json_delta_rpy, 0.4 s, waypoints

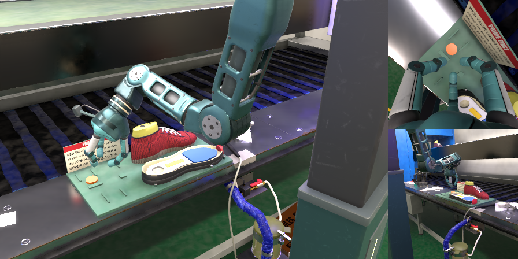R 490 102 884, 31 15 -94, 10 -99 -13, 32, tips 0 -24 153, 21 12 152, -21 12 152. Base. Camera -250 583 1400, 58 -68 -45, -76 -65 0

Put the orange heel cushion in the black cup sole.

{"arm": {"position": {"x": 29.1, "y": 20.1, "z": -39.8}, "rotation": {"roll": -8.5, "pitch": 16.5, "yaw": 7.9}, "thumb": {"thumb_x": 0.0, "thumb_y": -0.1, "thumb_z": 0.0}, "index": {"index_x": 0.3, "index_y": -0.3, "index_z": 0.0}, "middle": {"middle_x": -0.3, "middle_y": -0.1, "middle_z": 0.2}}, "base": {"forward": 0.1, "left": 0.0, "turn_left": 0.0}}
